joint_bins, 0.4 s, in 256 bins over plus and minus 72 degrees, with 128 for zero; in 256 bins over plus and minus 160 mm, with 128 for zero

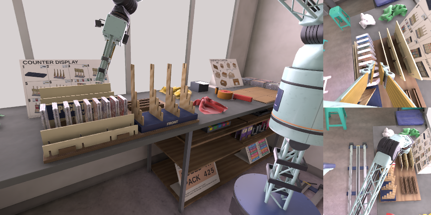R joints -28 52 81 30 34 -34, 874 565 224, 11 38 -92, 63 -74 -23, 16. Torso joints 251. Base. Camera 306 1095 354, 42 -84 -34, -89 -46 4

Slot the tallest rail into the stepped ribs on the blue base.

131 140 98 99 158 129 23 128 128 128 128
